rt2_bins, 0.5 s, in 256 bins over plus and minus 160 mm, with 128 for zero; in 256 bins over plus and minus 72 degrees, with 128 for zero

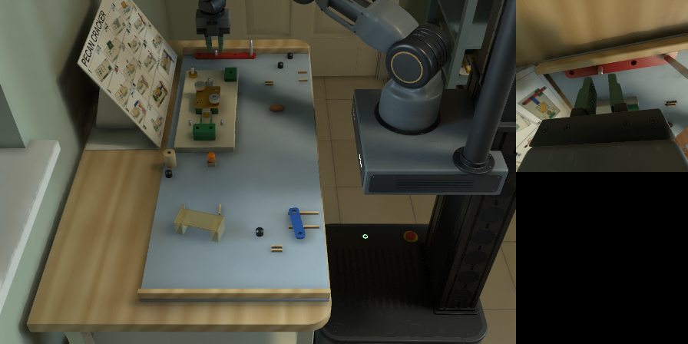R 557 -367 63, 0 0 -100, -100 -1 0, 22. Base. Camera 375 1151 1025, 3 -71 -70, -100 -2 -2

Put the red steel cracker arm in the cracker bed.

0 128 128 109 127 129 128 194 128 128 128
